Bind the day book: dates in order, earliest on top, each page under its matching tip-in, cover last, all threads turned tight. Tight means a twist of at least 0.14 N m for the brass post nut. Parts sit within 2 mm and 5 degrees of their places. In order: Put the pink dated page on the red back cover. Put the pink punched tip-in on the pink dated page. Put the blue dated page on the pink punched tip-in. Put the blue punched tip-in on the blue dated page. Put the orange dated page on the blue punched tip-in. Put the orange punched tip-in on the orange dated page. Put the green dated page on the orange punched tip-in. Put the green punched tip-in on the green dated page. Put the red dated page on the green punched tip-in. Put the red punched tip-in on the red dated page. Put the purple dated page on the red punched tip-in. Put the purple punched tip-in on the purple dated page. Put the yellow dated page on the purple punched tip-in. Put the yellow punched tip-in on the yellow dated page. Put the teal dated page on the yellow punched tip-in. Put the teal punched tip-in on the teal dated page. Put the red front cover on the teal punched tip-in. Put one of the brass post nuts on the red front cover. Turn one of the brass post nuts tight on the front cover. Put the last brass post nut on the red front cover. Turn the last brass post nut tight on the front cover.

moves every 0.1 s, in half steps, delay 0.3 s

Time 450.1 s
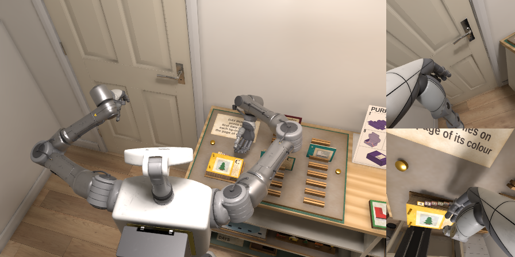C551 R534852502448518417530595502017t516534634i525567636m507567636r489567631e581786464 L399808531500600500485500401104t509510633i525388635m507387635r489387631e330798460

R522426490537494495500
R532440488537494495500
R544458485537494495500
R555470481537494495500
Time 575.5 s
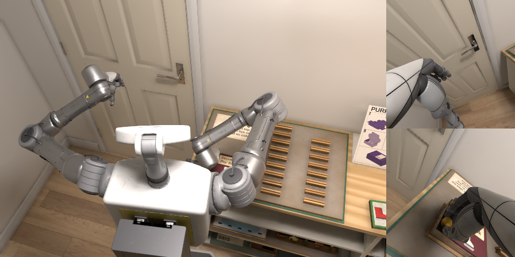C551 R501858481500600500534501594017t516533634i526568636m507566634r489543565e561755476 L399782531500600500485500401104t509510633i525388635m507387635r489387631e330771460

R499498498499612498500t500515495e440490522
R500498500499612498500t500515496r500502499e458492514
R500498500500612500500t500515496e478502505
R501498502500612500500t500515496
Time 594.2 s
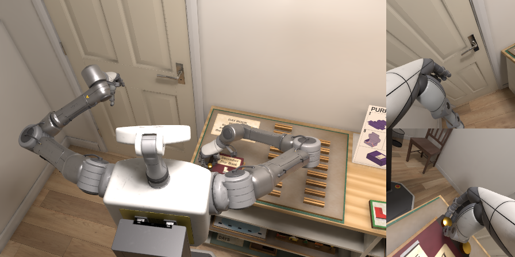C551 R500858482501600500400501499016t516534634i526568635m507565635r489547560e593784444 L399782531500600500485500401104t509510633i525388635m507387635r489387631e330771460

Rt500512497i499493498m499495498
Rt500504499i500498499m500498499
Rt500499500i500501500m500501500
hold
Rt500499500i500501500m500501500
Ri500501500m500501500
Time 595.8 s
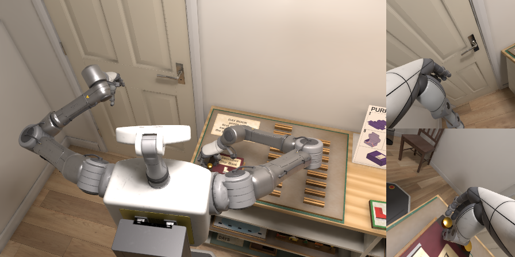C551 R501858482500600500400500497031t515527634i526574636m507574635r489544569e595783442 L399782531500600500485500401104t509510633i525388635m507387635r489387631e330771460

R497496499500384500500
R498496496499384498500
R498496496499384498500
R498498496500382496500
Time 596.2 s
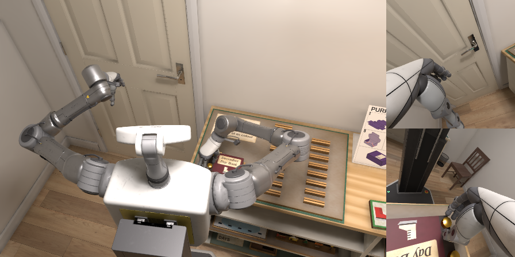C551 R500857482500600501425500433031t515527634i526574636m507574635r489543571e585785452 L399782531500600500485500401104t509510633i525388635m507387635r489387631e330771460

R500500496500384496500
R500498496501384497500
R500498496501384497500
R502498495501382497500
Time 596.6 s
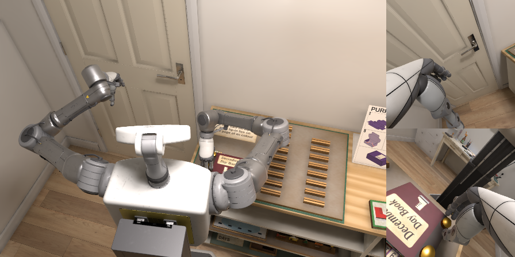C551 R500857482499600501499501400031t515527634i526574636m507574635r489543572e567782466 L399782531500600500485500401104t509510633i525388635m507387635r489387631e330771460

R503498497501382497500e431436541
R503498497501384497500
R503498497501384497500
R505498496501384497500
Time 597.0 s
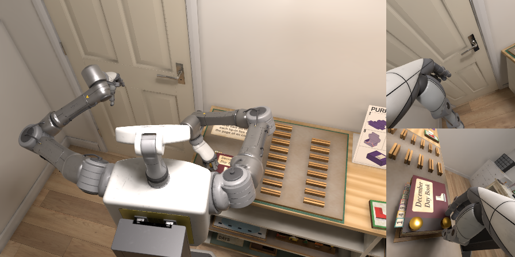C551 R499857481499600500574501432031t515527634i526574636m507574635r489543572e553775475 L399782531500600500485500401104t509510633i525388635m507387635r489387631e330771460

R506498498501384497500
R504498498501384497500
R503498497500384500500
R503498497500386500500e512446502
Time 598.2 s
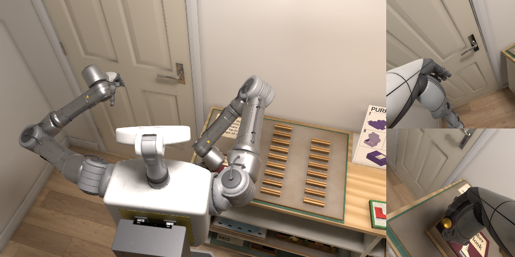C551 R500857481501600500488500599031t515527634i526574636m507574635r489543572e547738480 L399782531500600500485500401104t509510633i525388635m507387635r489387631e330772460

R504498500499496503500
hold
hold
R499500498i499499500e509512496
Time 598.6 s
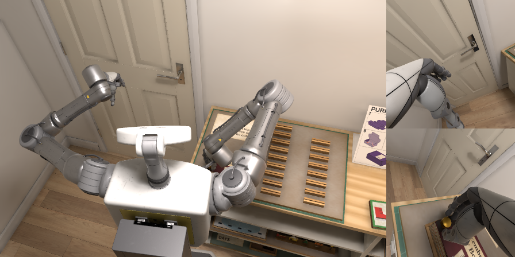C551 R501857481501600501461500592031t515527634i526574636m507574635r489543572e563739475 L400781531500600500485500401104t509510633i525388635m507387635r489387631e330772460

R501502497t500503500i499495500m500496500e517520493
R503504497t501504500i500494500m500495500e518520492
R503504497i500494500m500495500e513514494
Rt501503500i500496500m500495500e509508496
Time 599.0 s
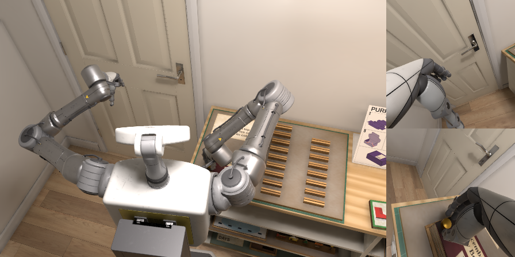C551 R500857482500600500461500592030t515527634i526574636m507574635r489543572e564739474 L399782531500600500485500401104t509510633i525388635m507387635r489387631e330772460

R499500498500502500500t500503501i500500499
R501500497500512500500
R501500497500526500500t500503499i500496499m500499499r500500499
R501500497501544502500t501509497i499492499m500496498r500500497
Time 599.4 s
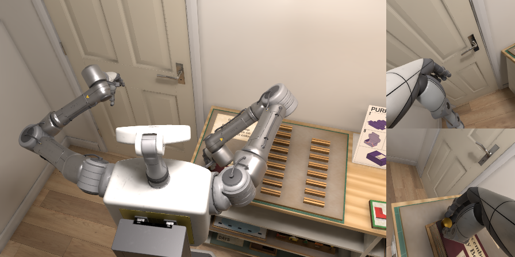C551 R500858482500600500461500592020t515531634i526568636m507567635r489543572e567742473 L399782531500600500485500401104t509510633i525388635m507387635r489387631e330771460

R501500497501562502500t501512496i499491499m500494498e481546511
R500500496500584500500t501513496m500494498r500500497e457552521
R500500496501600497500t501515495i498492497m500494497r500500497
R498500496501610497500t501516495i498492497r500500497
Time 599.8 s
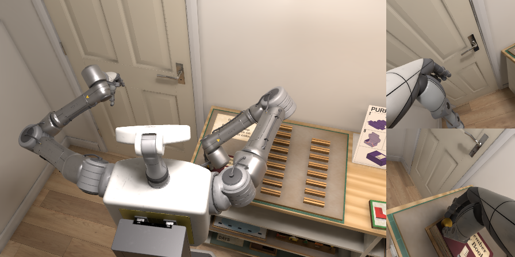C551 R500858482500600500483500599018t516532634i526567635m507566635r489543570e567747473 L399782531500600500485500401104t509510633i525388635m507387635r489387631e330771460

R498500496500612500500t501515495r500500497
R500500496500612500500t501515496r500501497e453560507
R500500496500612500500t501515496r500501497e438516518
R499498498499612498500t501515495i498491497m499494498r500501497e435490522
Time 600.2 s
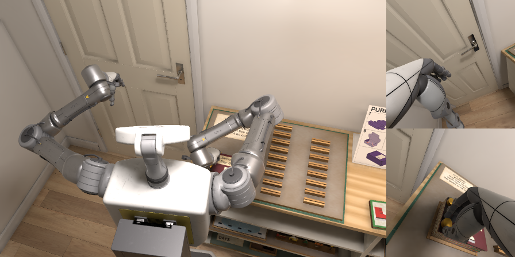C551 R500858481500600500552500585017t516533634i526567635m507566635r489543566e558760476 L399782531500600500485500401104t509510633i525388635m507387635r489387631e330771460

R497498499499612498500t501515495e458494514
R500498500500610500500t501515495r500501498e478504505
R500500500501610502500t501514496
R500500500501610502500t501513496i498490497r500502499
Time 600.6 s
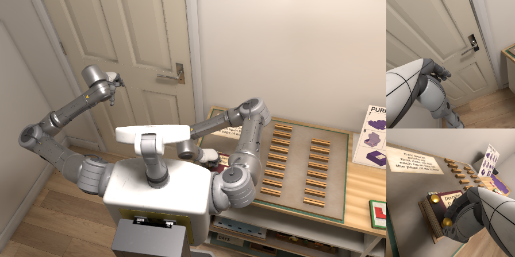C551 R500858481500600500598500521017t516533634i526567635m507566635r489545562e548766479 L399782531500600500485500401104t509510633i525388635m507387635r489387631e330771460

R502500499501610502500t500514496
R502500499501610502500t500514496
R502500499501610502500t500514496m500495498
R503500501501610502500t500514496
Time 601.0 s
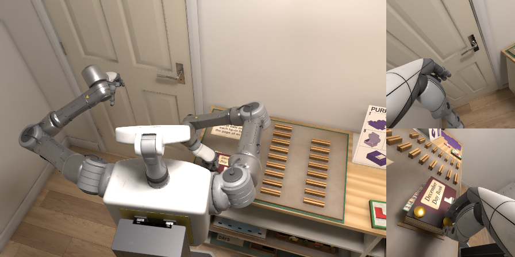C551 R500858481500600501588500453016t516534633i526567635m506565635r489546561e548770478 L399782531500600500485500401104t509510633i525388635m507387635r489387631e330771460

R503500501501610502500t500514496
R503500501501610502500t500514496
R504500498501610502500t500514496
R504500498501612502500t500514496
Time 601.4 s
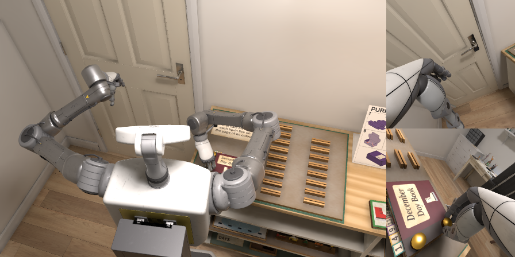C551 R500858482501600501528500404016t516534634i526567635m506565635r489547560e559778472 L399782531500600500485500401104t509510633i525388635m507387635r489387631e330771460

R504500498501612502500t500514496
R506500498501610502500t500514496
R506500498503610503500t500514496
R506500498503610501500t500514496
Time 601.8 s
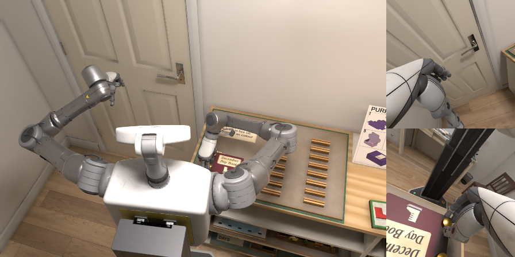C551 R500858482501600500442500419017t516533634i526567635m506565635r489547560e575784461 L399782531500600500485500401104t509510633i525388635m507387635r489387631e330772460

R505500496503602501500t500514496i498489497e558492438
R503498497503566503500t499513496
R503498497503526503500t499513496
Rt499513496
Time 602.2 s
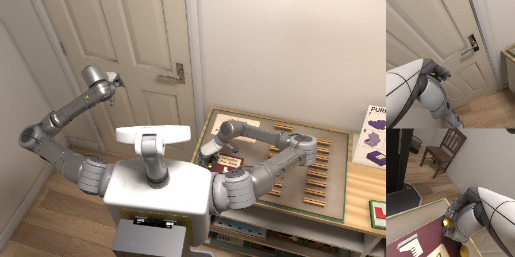C551 R500858482501600499401501484016t516534634i526568636m506566635r489547560e590784446 L399782531500600500485500401104t509510633i525388635m507387635r489387631e330772460

R501500497t499513496
Rt499510497i499492497m500496499
Rt500503499i500497499m500499499
Rt500499500i500501500m500501500
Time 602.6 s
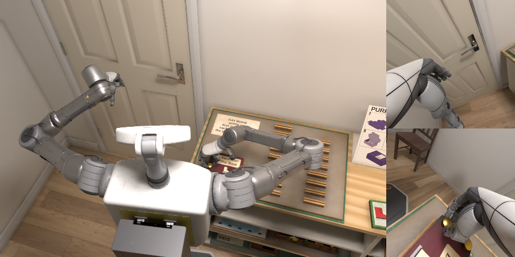C551 R500858482500600500400500505016t516534634i526567636m506566635r489547560e595784441 L399782531500600500485500401104t509510633i525388635m507387635r489387631e330772460

hold
Rt500499500i499501500m500501500
Rt500499500i499501500m500501500
Rt500497500i499503500m500503500
Rt499495500i500506499m500506500r500499503
R501498497t499496500i500505499r500499506
Rt500498500i500502499r500499506
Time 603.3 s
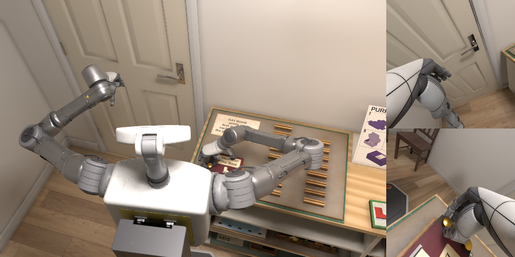C551 R500858482500600500400500504021t516532634i526570636m506568635r489547560e595784441 L399782531500600500485500401104t509510633i525388635m507387635r489387631e330772460

R501498497500498500500i500499500r500499506
R499496498500484500500r500498505
R499496498500466500500
R499494498500438500500r500499502
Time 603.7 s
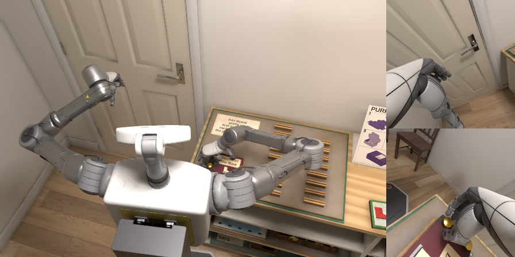C551 R501858482500600500400500504030t515528634i526575635m506574635r489546566e595784441 L399782531500600500485500401104t509510633i525388635m507387635r489387631e330772460

R500496500499412498500
R497496499499400498500
R497496497499396498500
R497496497500396500500
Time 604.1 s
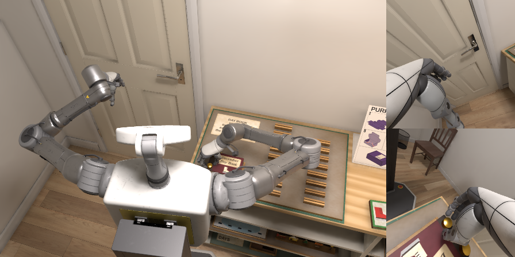C551 R501857482500600501402500480030t515528634i526574635m506574635r489544571e592785444 L399782531500600500485500401104t509510633i525388635m507387635r489387631e330772460

R498498496499396498500
R498498496501396497500
R499498498501404497500
R501498497499438498500
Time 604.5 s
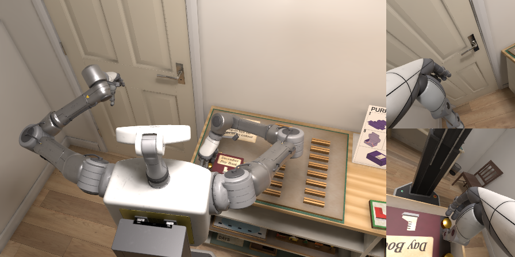C551 R500857482499600501441500420030t515528634i526574635m506574635r489543571e578785458 L399782531500600500485500401104t509510633i525388635m507387635r489387631e330771460

hold
R503498497499496498500
R504498498
Ri500499500m501499500
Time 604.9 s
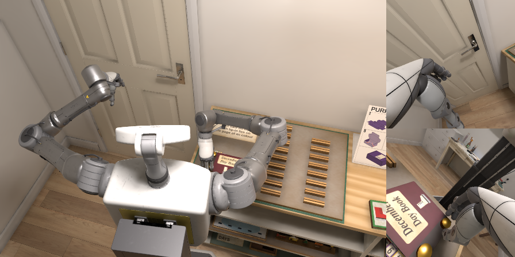C551 R499857482499600500499500400030t515528634i526574635m506574635r489543571e565781468 L399782531500600500485500401104t509510633i525388635m507387635r489387631e330771460

R501502497502500499500t500503500i500495500m501495500
R499506498t501507500i500492500m500492500
R502508499t502510501i500490500m500490500
R502508499i500501500m500495500
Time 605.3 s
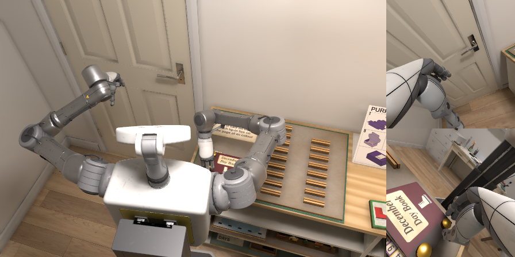C551 R500857482500600500501500400030t515528634i526573635m506574635r489543571e564781468 L399782531500600500485500401104t509510633i525388635m507387635r489387631e330771460

Rt500504499i499496499m500497499
Rt502519492i498488496m499491495r500500498
Rt504532485i497480493m499484492r500500497
R504500498500506500500t504536483i496479492m499483491r500500497
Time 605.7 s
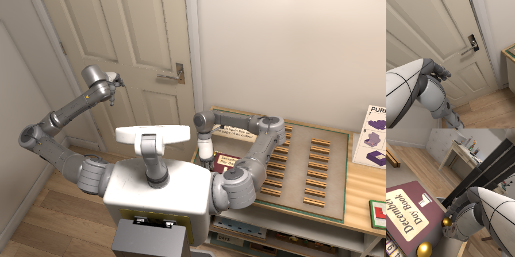C551 R500858482500600500501500400018t516533635i526568636m507566636r489543571e564782468 L399782531500600500485500401104t509510633i525388635m507387635r489387631e330771460

R504500498500544500500t503533485i496481492m499485492r500500497
R504498498500586500500t504534484i496479492m499484492r500500497
R506498498501610502500t504535483i496478491m499483492r500500497
R506498498501608502500t504535483m500485493r500501497
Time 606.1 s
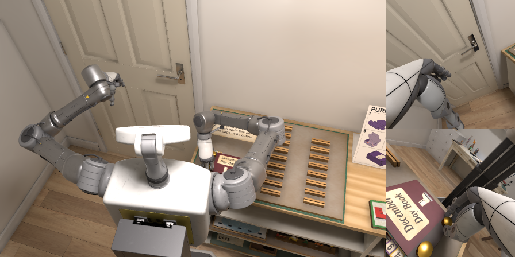C551 R499859482500600500500500400015t516535633i526568636m507565634r489544568e564782468 L399782531500600500485500401104t509510633i525388635m507387635r489387631e330772460

R506498498501570502500t504535483i495477491m500487494r500501497
R503498497501530502500t504535483r500501497
Rt503535483i496477491
Rt503534484m500488494r500501498
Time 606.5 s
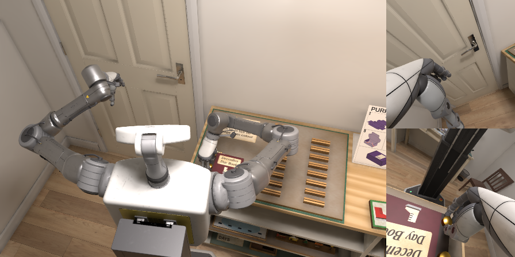C551 R500859482501600500438501422013t516536633i526568636m505563634r489544564e578786458 L399782531500600500485500401104t509510633i525388635m507387635r489387631e330771460

R503498497t502525490i498482494m500491496
Rt500509497i499494498m500497499r500500501
Rt500499500i499500500m500501500
Ri499501500
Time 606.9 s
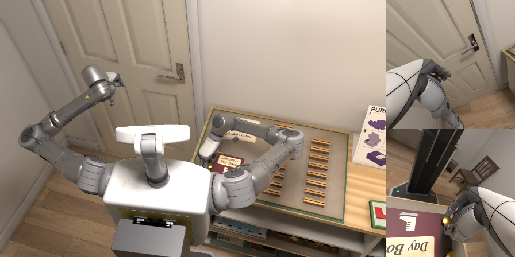C551 R500859483500600500428500430013t516536633i525569636m506562634r489545561e581786455 L399782531500600500485500401104t509510633i525388635m507387635r489387631e330772460

Rt500499500m500501500
Ri499501500m500501500
Rt500498500i499502500m500503500
Rt499493500i500506499m500509500r500499502
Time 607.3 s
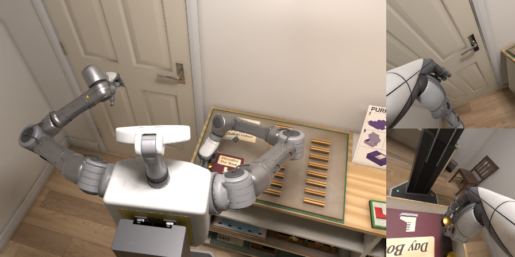C551 R500859483500600501428500430018t516534634i525571636m506564634r489545562e581786455 L399782531500600500485500401104t509510633i525388635m507387635r489387631e330771460

Ri501506499m501511501r500499505
Rm501509501r500499506
Ri501499500m501503501r500499506
hold
Rt500500501m500499500
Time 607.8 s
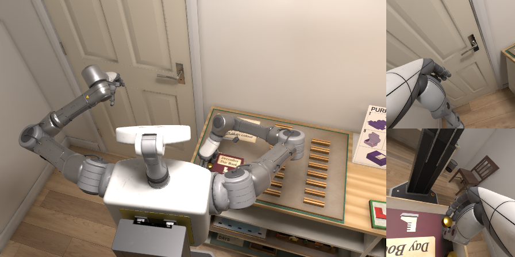C551 R500859482500600500428500430030t515528634i525576635m506572634r489544565e581786455 L399782531500600500485500401104t509510633i525388635m507387635r489387631e330772460

Ri500499500m500499500r500500501
hold
hold
R501494497500484500500t500502500i500499500
R499490498500466500500t500501500m500499500
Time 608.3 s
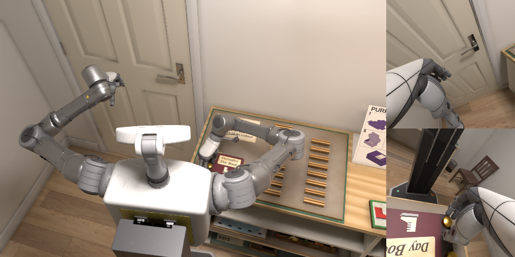C551 R500859482500600500428500430032t515526634i525575635m507575635r489543571e581786455 L399782531500600500485500401104t509510633i525388635m507387635r489387631e330772460

R499490498500442500500i500499500
R499492498500430500500
R499494498499450498500
R498496496499478498500
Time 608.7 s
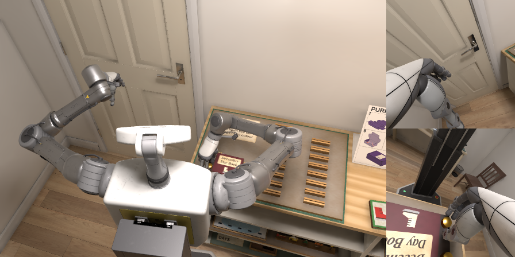C551 R500858482500600501440500420030t515528634i525574635m507574635r489543571e579786457 L399782531500600500485500401104t509510633i525388635m507387635r489387631e330771460

hold
hold
hold
hold
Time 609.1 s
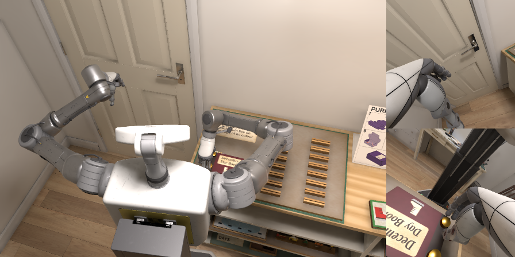C551 R499857482500600500466500406030t515528634i525574635m507574635r489543571e572784463 L399782531500600500485500401104t509510633i525388635m507387635r489387631e330771460

R502502499t501504500i500497500m500497500
R502506499t501507500i500493500m500493500
R503508497t501507500i500490500m500490500
R503506497t501505500i500501500m500495500
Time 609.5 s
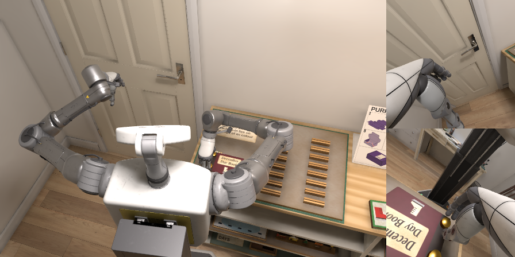C551 R500857482500600500466500406030t515528634i525574635m507574635r489543571e571784463 L399782531500600500485500401104t509510633i525388635m507387635r489387631e330771460

Rt500500499i500502499
Rt501516495i498490497m500494497r500500499
Rt503529489i498482495m499487494r500500497
R504500498500508500500t503529489i498482495m499486493
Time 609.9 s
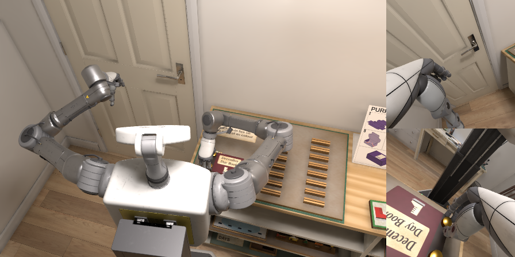C551 R500858482500600500466500406019t516533635i526570636m507566636r489543571e571784463 L399782531500600500485500401104t509510633i525388635m507387635r489387631e330771460

R504500498500542500500t503528489r500500497
R504500498500572500500t503529488i496482494r500500497
R505498496501558502500t503532485i495479492m500489495r500500497
Rt504536483i495476491m500489495r500500497
